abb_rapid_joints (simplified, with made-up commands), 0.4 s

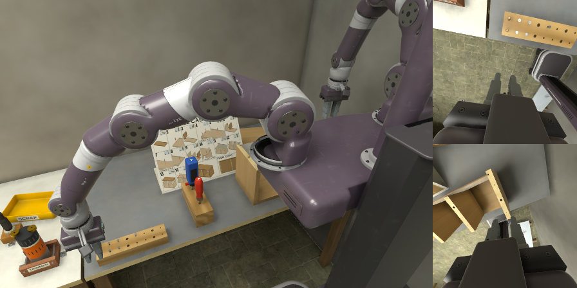R joints 14 14 49 94 0 22 -3, 381 -269 1123, -1 0 -100, -20 -98 0, 26. L joints 76 70 28 45 0 38 -75, 185 669 974, 0 -1 -100, 1 -100 1, 20. Torso joints 968. Base. Camera -357 499 1659, 77 -29 -57, -36 -93 -2
T_ROB_R: MoveAbsJ [14.4,14.4,49.4,94.1,0.3,22.4,-3.2], v10, fine, tool0;
T_ROB_R: g_MoveTo 25.7;
T_ROB_L: MoveAbsJ [75.6,69.8,27.6,44.6,0.5,38.3,-75.4], v10, fine, tool0;
T_ROB_L: g_MoveTo 20.0;
Set_torso [967.9];
Set_base [0.0,0.0,0.0];

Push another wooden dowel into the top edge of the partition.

T_ROB_R: MoveAbsJ [14.5,14.5,49.4,94.0,0.2,22.4,-3.2], v10, fine, tool0;
T_ROB_L: MoveAbsJ [80.4,86.6,20.9,33.5,0.1,38.7,-79.8], v200, fine, tool0;
Set_base [0.0,0.1,0.0];
